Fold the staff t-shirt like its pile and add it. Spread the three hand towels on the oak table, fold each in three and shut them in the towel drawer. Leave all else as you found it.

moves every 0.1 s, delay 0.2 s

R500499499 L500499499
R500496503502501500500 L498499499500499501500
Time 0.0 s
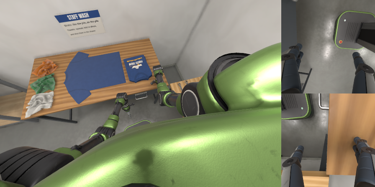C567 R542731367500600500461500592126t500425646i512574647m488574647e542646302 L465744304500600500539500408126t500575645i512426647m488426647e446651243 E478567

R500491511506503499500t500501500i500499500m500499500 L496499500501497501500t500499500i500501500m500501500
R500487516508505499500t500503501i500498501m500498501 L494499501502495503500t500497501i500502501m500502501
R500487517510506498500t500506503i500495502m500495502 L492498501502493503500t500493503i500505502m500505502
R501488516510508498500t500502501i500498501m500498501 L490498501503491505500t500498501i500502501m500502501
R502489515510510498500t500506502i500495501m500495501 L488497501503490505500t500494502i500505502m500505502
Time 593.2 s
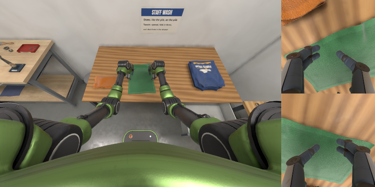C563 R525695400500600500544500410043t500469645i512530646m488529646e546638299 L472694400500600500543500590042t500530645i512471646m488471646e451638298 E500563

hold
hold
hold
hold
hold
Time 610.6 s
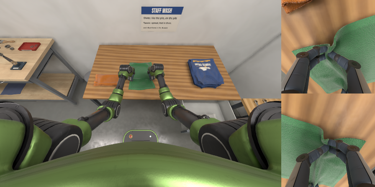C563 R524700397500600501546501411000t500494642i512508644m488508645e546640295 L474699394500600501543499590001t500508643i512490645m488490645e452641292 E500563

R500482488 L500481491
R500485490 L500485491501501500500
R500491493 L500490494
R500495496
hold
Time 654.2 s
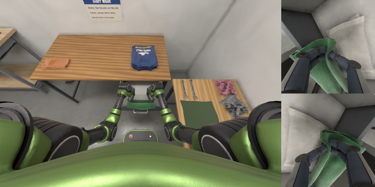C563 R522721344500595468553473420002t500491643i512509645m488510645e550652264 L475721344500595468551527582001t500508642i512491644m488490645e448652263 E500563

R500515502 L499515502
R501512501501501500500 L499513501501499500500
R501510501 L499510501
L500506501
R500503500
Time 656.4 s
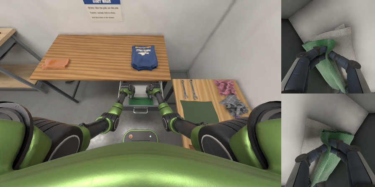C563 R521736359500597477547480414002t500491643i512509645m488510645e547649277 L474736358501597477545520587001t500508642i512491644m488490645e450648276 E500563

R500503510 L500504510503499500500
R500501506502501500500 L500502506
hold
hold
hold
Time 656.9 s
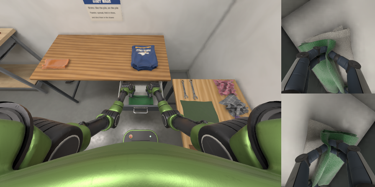C563 R521738365500598482545484412002t500491643i512509645m488510645e546647281 L474738364500598482543516589000t500508643i512491644m488490645e451647280 E500563

Rm500484493
hold
Rt500518491i500487495m500486494 Lt500483492i500513495m500514494
Rt500517492i500488495 Lt500485492i500512495m500513494
Rt500515493i500489496m500488495 Lt500486494i500511496m500512495
Rt500508497i500495498m500493498 Lt500493497i500505498m500506497
R500499500t500497501i500503501m500502500 L500499500t500504501i500496501m500497500
R500499501t500493502i500507502m500506501 L500499501t500508502i500493501m500494501
R499499502t500489502i500510502m500509501 L501499502t500512502i500490501m500491501
R499499503t500490502i500508501m500508501 L502499503t500510502i500492501
R498499503t500493500i500506500m500506500 L502499503t500507501i500493501m500493501
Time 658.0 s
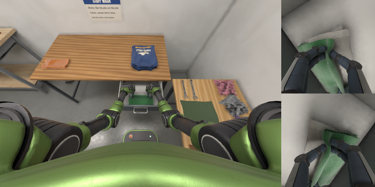C563 R521738365500598482545484412011t500486645i512514646m488514646e546647281 L474738365500598482543516589011t500514644i512487646m488486646e451647280 E500563

R498499503t500497500 L502499503t500503500m500496500
R498499503t500497500i500504500m500504500 L502499503t500504500i500495500m500495500
R498499502 L502499503
R498499504t500498500 L501498504t500502500
R499496508 L501496508i500499500m500499500
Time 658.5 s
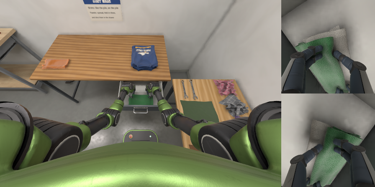C563 R520738367500598482545484412029t500477646i512522647m488522647e546646283 L475738366500598482543516589029t500524646i512477647m488477646e451646282 E500563

R499490511501500500500t500498500i500502500m500502500 L500490511501500500500t500501500i500499500m500499500
R500482511502500500500 L500482511502500500500i500499500m500499500
R500473508503499500500t500497500i500503500m500503500 L500473508503501500500t500503500i500497500m500497500
R500463505503499500500 L500463505503501500500
R500456502503500500500t500497500i500503500m500503500 L500456502503500500500t500503500i500497500m500497500
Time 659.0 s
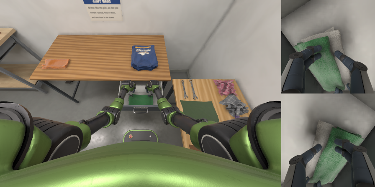C563 R520734370500599483545485412034t500474646i512525647m488525647e545645285 L475734370500599484543515589034t500526646i512475647m488475647e452645284 E500563

R500453501502500500500 L500453501502500500500
R500453500t500497500i500503500m500503500 L500453500t500503500i500497500m500497500
R500453500501500500500 L500453500501500500500
R500454500501500499500t500497500i500503500m500503500 L500454500t500503500i500497500m500497500
R500456502m500503500 L500456502501500501500
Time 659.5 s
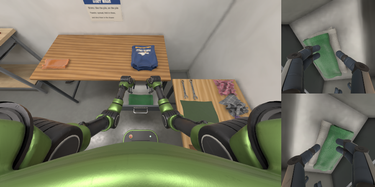C563 R520716372500599487545488412042t500470646i512529647m488529647e547647280 L475716372500599487543512589042t500530646i512471647m488471647e451647279 E500563

R500458506500500498500t500497500i500504500m500504500 L500458506500500502500t500503500i500497500m500497500
R499460514500501497500 L500461513500499503500i500497500m500497500
R498464521500501497500t500497500i500503500m500503500 L500464521500499503500t500503500i500497500m500497500
R498469526500501496500 L499469525500499503500
R498474526500501497500t500498500i500502500 L499474526500499503500t500502500i500498500m500498500
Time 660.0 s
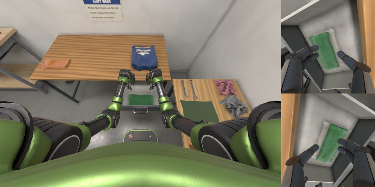C563 R520699375502599488545488411049t500466646i512533647m488533647e546647281 L475699375498599488542512590049t500534646i512467647m488467647e451647280 E500563

R498480522m500501500 L499480522500499503500
R499485516500501498500 L499485516
hold
hold
hold
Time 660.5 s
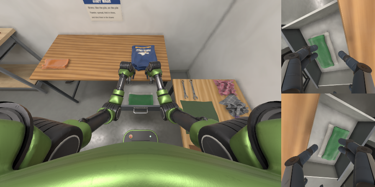C563 R519690384506599488543486411053t500464646i512535647m488534647e544642291 L475690383495599488541513590053t500536646i512466647m488466647e453642289 E500563

hold
hold
B500501500
B501504500
L500499499 B503508500
B505512500
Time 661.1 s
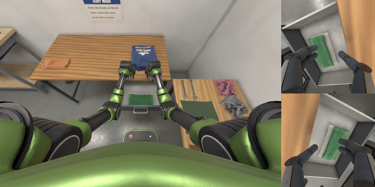C563 R519690385506599488543486411053t500464646i512535647m488535647e543641292 L474690384494599488541513590053t500536646i512465647m488465647e453642290 E500563

B506517500
B507522500
B509526500
B510529500
B512533501
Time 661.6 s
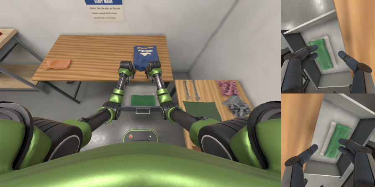C563 R519690385506599488543486411053t500464646i512535647m488535647e542641292 L474689384494599488541513590053t500536646i512465647m488465647e452641290 E500563

B513537501
B514541500
B515544500
B517548500
B518551500
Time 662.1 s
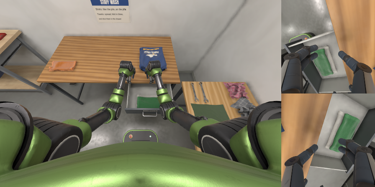C563 R519690385506599488543486411053t500464646i512535647m488535647e542641292 L474689384494599488541513590053t500536646i512465647m488465647e453641290 E500563

B519554500
B520557501
B520560501
B521562500
B522564500
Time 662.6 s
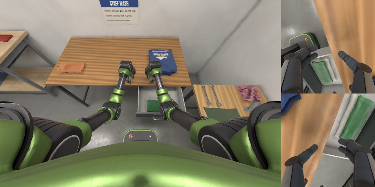C563 R519690385506599488543486411053t500464646i512535647m488535647e543641292 L474689384494599488541513590053t500536646i512465647m488465647e453641291 E500563

B523566501
B523567501
B524568500
B525570500
B525571501
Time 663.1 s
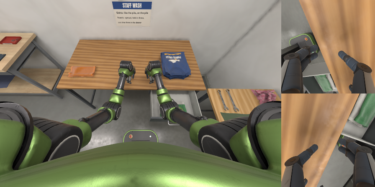C563 R519690385506599488543486411053t500464646i512535647m488535647e543641292 L474689384494599488541513590053t500536646i512465647m488465647e453641290 E500563

B524571501
B524571500
B525571500
B525571501
B525571501
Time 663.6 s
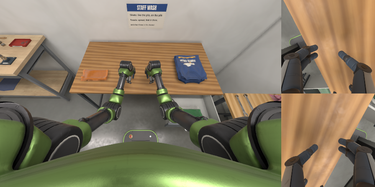C563 R519690385506599488543486411053t500464646i512535647m488535647e543641292 L475690384495599488541513590053t500536646i512465647m488465647e453641290 E500563

B524570500
B524569500
B523567500
B523565501
B522563501
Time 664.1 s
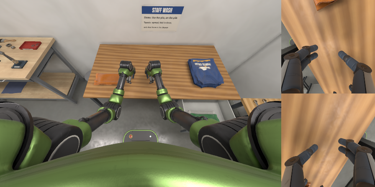C563 R519690385506599488543486411053t500464646i512535647m488535647e543641292 L475690384495599488541513590053t500536646i512465647m488465647e453641290 E500563

B521562500
B520560500
B520557500
B519553501
B518550500
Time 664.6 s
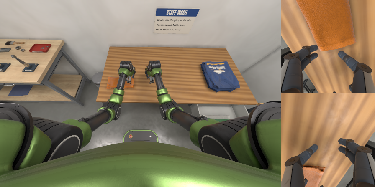C563 R519690385506599487543486411053t500464646i512535647m488535647e543641292 L475690384495599488541513590053t500536646i512465647m488465647e453642290 E500563

B516548500
B515544500
B514540501
B513537501
B512533500
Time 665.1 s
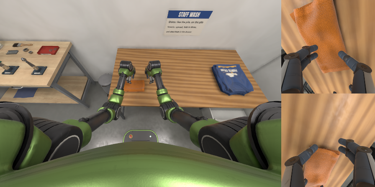C563 R519690384506599487543486411053t500464646i512535647m488535647e543641291 L475690384495599488541513590053t500536646i512465647m488465647e453642290 E500563

B510529500
B509525500
B507521500
B506516500
B504512500
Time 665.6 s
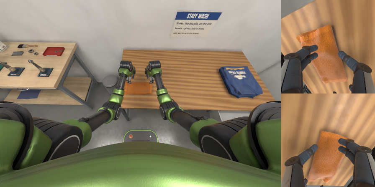C563 R519690384506599487543486411053t500464646i512535647m488535647e544641291 L475690384495599488541513590053t500536646i512465647m488465647e454642290 E500563

B502508500
hold
hold
hold
hold
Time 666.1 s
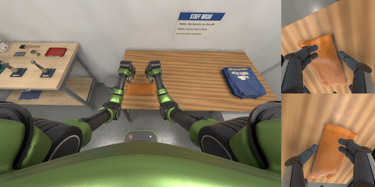C563 R519690384506599488543486411053t500464646i512535647m488535647e544641291 L475690384495599488541513590053t500536646i512465647m488465647e454642290 E500563

hold
hold
hold
hold
hold
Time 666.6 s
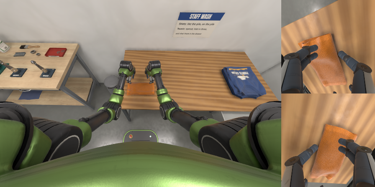C563 R519690385506599488543486411053t500464646i512535647m488535647e543641292 L474690384494599488541513590053t500536646i512465647m488465647e453641290 E500563

hold
B492500500
B478500499
B463501498
B451501498
B445501498
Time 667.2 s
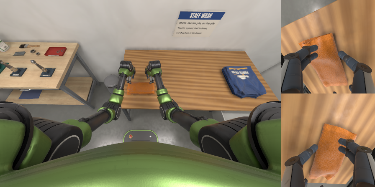C564 R519690383506599487543486411053t500464646i512535647m488535647e543641289 L474690382494599487541514590053t500536646i512465647m488465647e453641287 E500563

B445501497
B452501497
B464501498
B480501499
hold
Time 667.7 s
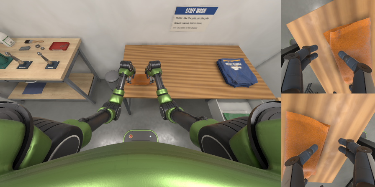C563 R519689386506599488543487411053t500464646i512535647m488535647e543641294 L475689385494599488541513590053t500536646i512465647m488465647e453642293 E500563

hold
hold
hold
hold
hold
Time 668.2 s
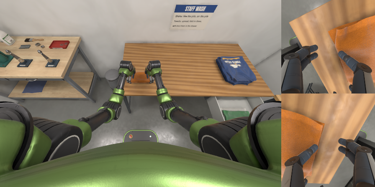C563 R519690385506599487543486411053t500464646i512535647m488535647e543641292 L475690384495599488541514590053t500536646i512465647m488465647e453641291 E500563

hold
hold
hold
hold
hold
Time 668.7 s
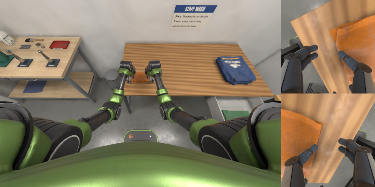C563 R519689385506599488543486411053t500464646i512535647m488535647e543641292 L475689384494599488541513590053t500536646i512465647m488465647e453642291 E500563

hold
R501502501502500501500t500501500i500499500m500499500 L498502502503500499500t500499500i500501500m500501500
R502505506505501502500 L497505506505499498500i500501500m500501500
R503510510507501503500t500505499i500496499m500497499 L495510511509498496500t500495500i500503500m500503500
R504513513509502504500t500503500i500497500m500497500 L493512514511498495500t500497500i500503500m500503500
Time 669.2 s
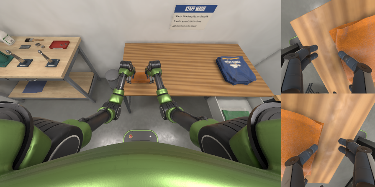C563 R519690385506599488543487411053t500464646i512535647m488535647e543641292 L474690384495599489541513590053t500536646i512466647m488466647e453642290 E500563

R504515514511502505500t500506499i500495499m500495499 L492514515512498494500t500494498i500505499m500505499
R504515514511502505500t500501500i500498500m500498500 L492514515513498494500t500499500i500503500m500502500
R504513512510501504500t500504500i500497500m500497500 L493513513512498495500t500496500i500502500m500502500
R503510510509501503500t500499500i500500501m500500501 L494510511510499496500t500501501i500500501m500500501
R502506506 L496506507
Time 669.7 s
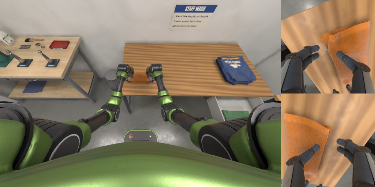C563 R520695391500600500541500409043t500470645i512530646m488530646e545643289 L472695390502600503539497592043t500530645i512470646m488470646e451644287 E500563

R501503503i500501500 L498503503
R501500500501500501500
L500499499501500500500
R500499499
hold
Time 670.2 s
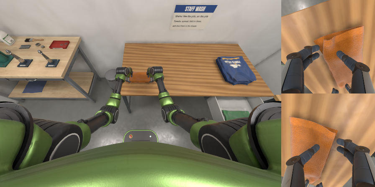C563 R521698394497600508540508409044t500469645i512530647m488530647e546644288 L470698394505599511538488592044t500531646i512470647m488470647e449645285 E500563

R500502499 L500502499
R501508499 L499507500
R502513499 L498512500
R502515499 L498515500
R502512500t500502500i500498500m500498500 L498513500t500497499i500503499m500503499
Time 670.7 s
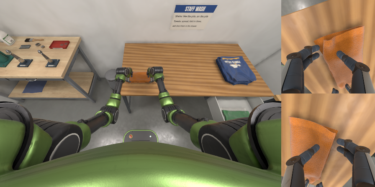C563 R521699394497600508540508409044t500469645i512530647m488530647e546644288 L470699394505599512538487592044t500531646i512470647m488470647e449645285 E500563

R501508501501500500500t500507499i500494499m500494499 L500508500501500499500t500494499i500505499m500505499
R500503501t500501500i500499500m500498500 L501503501t500497499i500503499m500503499
R499501501t500508498i500493498m500493498 L501500501502500499500t500491498i500508499m500508499
R499499501501500501500t500517495i500486496m500486496 L501499502t500500501i500501500m500501500
R499499502t500524491i500480494m500480494 L501499502502500500500t500491498i500507499m500507499
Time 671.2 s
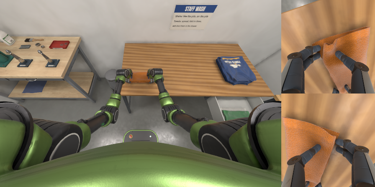C563 R522704394497600508540509409037t500472645i512527646m488527647e546644288 L470703394506599512538486592037t500527645i512473646m488473646e449645285 E500563

R499499502502500501500t500520492i500483495m500483495 L501499502502500499500t500483494i500514496m500514496
Rt500510497i500490498m500490498 L501499501503500499500t500478491i500518494m500518494
R499499501502500500500t500502502i500497501m500496500 L501499501503500499500t500482493i500515495m500515495
R499499501502500501500t500498503i500500502m500499501 L501499501503500499500t500492498i500508498m500508498
R499499501t500497503i500501502m500500501 L501499501t500500502i500502501m500503500
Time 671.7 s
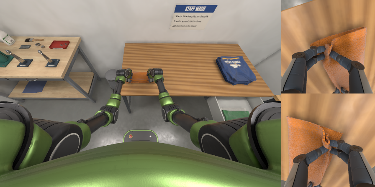C563 R521704395496599510540511409000t500492638i512510642m488510642e546643289 L470703396506599515537484591005t500509639i512488643m488487643e449645285 E500563

Rt500496503 Lt500502503i500500502m500501501
Rt500496502i500502501m500501501 Lt500504503i500499501m500500501
Rt500496502i500502501m500501501 Lt500504503i500499501m500500501
Rm500502501 Li500499501m500500501
Rt500497502i500502501 Lt500503502i500498501m500499501
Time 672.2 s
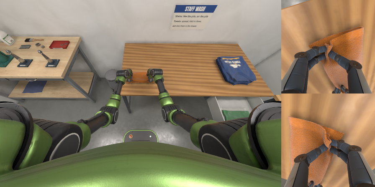C563 R521704396495599511540513409006t500489643i512512645m488511645e546643288 L471703396507598518537481591005t500510642i512488645m488487645e449645285 E500563

Rm500501501
Rt500501500i500499500m500499500 Lt500499500i500501500m500501500
R500500500t500505498i500496499m500496499 L500500500t500495498i500504499m500504499
Rt500511495i500491497m500491497 Lt500490495i500508497m500508497
Rt500518491i500486494m500485494 Lt500483492i500514495m500514495
Rt500518491i500485494m500485494 Lt500483491i500515494m500515493
Ri500486494 L500499499t500483491m500515493
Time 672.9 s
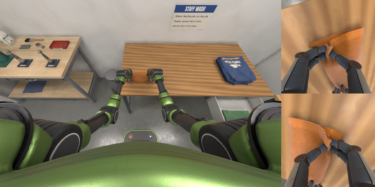C563 R521704396495599512540513409003t500490643i512510645m488510645e546643289 L471703397507598518537481591003t500509643i512489645m488489645e449645285 E500563

Rm500486493 Li500514494m500515493
Rt500517491i500486494m500485493
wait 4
R500496499500500499500 L500497499500500501500
R500492499501500498500 L500495499499500502500
R500487500501499497500 L500491500498500503500
R501484500501499496500 L500488500497501504500
R501481501500499496500 L500485500496501505500
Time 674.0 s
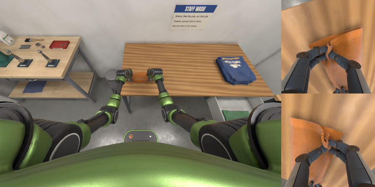C563 R521702396496599512540512409000t500492642i512508644m488508644e546643289 L471702397506598517538482591000t500508642i512491644m488490645e449645285 E500563

R500480501499499497500 L500483501496501505500
R500479502498498499500 L500481502496501504500
R500479503497498499500 L500479503496501502500
R500480504497499500500 L500478503496501501500
R500481504497499500500 L500477504497501500500
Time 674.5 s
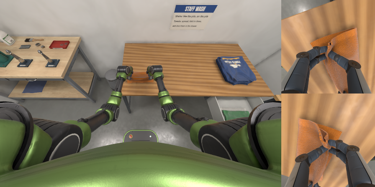C563 R521695397500599511542510410000t500492642i512508644m488508644e545643289 L470696397500599512540489591000t500508642i512491645m488490645e450643288 E500563

R500484504 L499480503497501500500
R500486503 L500484502
R500491502499500500500 L500489501
hold
hold
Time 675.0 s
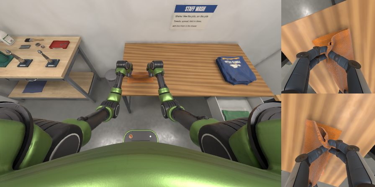C563 R521688399500600508543507410000t500492642i512508644m488508644e545641293 L470689399500600507541493591000t500508642i512491645m488490645e451640292 E500563

hold
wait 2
R500494501 L500494501
R500488503500499500500 L500488503
R500479506 L500479506499501500500
R500472508499499500500 L500472507
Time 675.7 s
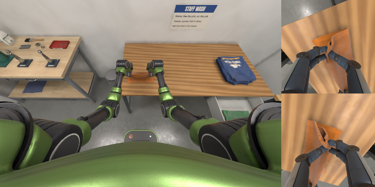C563 R521687399500600507543506410000t500492642i512508644m488508644e545640294 L470687399500600507541493591000t500508642i512491645m488490645e451640293 E500563

R500467507499499500500 L500466506499501500500
R500465505 L500465504499501500500
R500463502499499500500 L500463501
R500463499500498500500 L500463499500502500500
R500463497 L500464497
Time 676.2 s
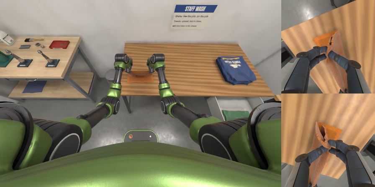C563 R521675402500600506545505411000t500492642i512508644m488508644e544637299 L470675402500600506542495591000t500508642i512491645m488490645e451637297 E500563

R500465496 L500465497501502500500
R500470496501499499500 L500470496
R500477496 L500477496
R500486496 L500486496
hold
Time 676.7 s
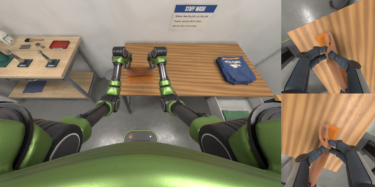C563 R521662402500600507546506412000t500492642i512508644m488508644e544635301 L470662401500600507544494590000t500508642i512491645m488490645e451635300 E500563

R500497498 L500497498
hold
hold
hold
hold
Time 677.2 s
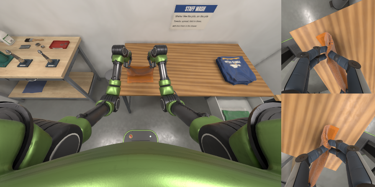C563 R521659401500600507547506412000t500492642i512508644m488508644e544635302 L470659400500600506544494590000t500508642i512491645m488490645e451635300 E500563

hold
hold
hold
hold
hold
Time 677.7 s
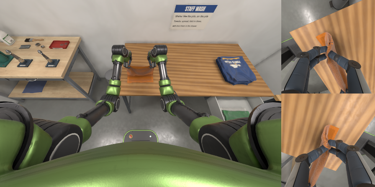C563 R521659401500600507547506412000t500492642i512508644m488508644e544635302 L470659400500600506544494590000t500508642i512491645m488490645e451635300 E500563

hold
hold
hold
R501495498 L500495498501500500500
R501491497501499500500 L500491497501501500500
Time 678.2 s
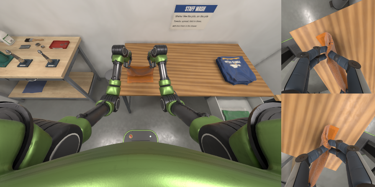C563 R521659401500600507547506412000t500492642i512508644m488508644e544635302 L470659400500600506544494590000t500508642i512491645m488490645e451635300 E500563

R501486496 L500486495
R501482494501498500500 L501483493501502501500
R501480492501498500500 L501480492
R501477490501498500500 L501477490502502500500
R501476487502498500500 L501476488502502500500
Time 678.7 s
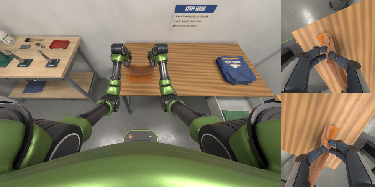C563 R521655400500600508548507412000t500492642i512508644m488508644e544635302 L470655399500600508545493589000t500508642i512491645m488490645e452635300 E500563

R501475485502498500500 L501475485502503500500
R500477482502497500500 L500477482502503501500
R500479479502497500500 L500478478502503501500
R500481474502496499500 L500480474502504500500
R500482469502496499500 L500481469502504500500m500515493
